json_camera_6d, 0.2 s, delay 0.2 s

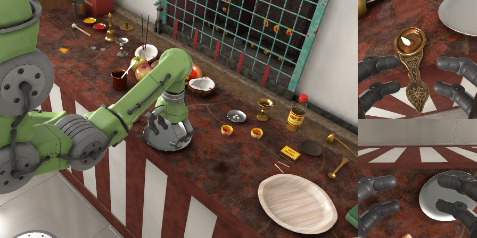R -30 56 1062, -9 77 64, -73 -49 48, 48, tips 18 -32 131, 18 32 131, -18 32 131, -18 -32 131. L -204 23 1235, 57 1 82, 55 74 -40, 43, tips 18 30 131, 18 -30 131, -18 -30 130, -18 30 130. Camera 832, 10 -77 -64
{"right": {"position": [-0.030, 0.056, 1.062], "rotation": [-0.679, 0.420, -0.603, -0.729, -0.487, 0.481], "gripper": 0.048, "thumb": [0.018, -0.032, 0.131], "index": [0.018, 0.032, 0.131], "middle": [-0.018, 0.032, 0.131], "ring": [-0.018, -0.032, 0.131]}, "left": {"position": [-0.204, 0.023, 1.235], "rotation": [0.608, -0.677, -0.415, 0.549, 0.736, -0.396], "gripper": 0.043, "thumb": [0.018, 0.030, 0.131], "index": [0.018, -0.030, 0.131], "middle": [-0.018, -0.030, 0.130], "ring": [-0.018, 0.030, 0.130]}}

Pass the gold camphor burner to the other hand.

{"right": {"position": [-0.069, 0.023, 1.100], "rotation": [-0.691, 0.383, -0.612, -0.713, -0.502, 0.490], "gripper": 0.048, "thumb": [0.018, -0.032, 0.131], "index": [0.018, 0.032, 0.131], "middle": [-0.018, 0.032, 0.131], "ring": [-0.018, -0.032, 0.131]}, "left": {"position": [-0.214, 0.038, 1.222], "rotation": [0.652, -0.332, -0.682, 0.415, 0.909, -0.046], "gripper": 0.043, "thumb": [0.018, 0.029, 0.131], "index": [0.018, -0.030, 0.130], "middle": [-0.018, -0.030, 0.130], "ring": [-0.018, 0.030, 0.130]}}
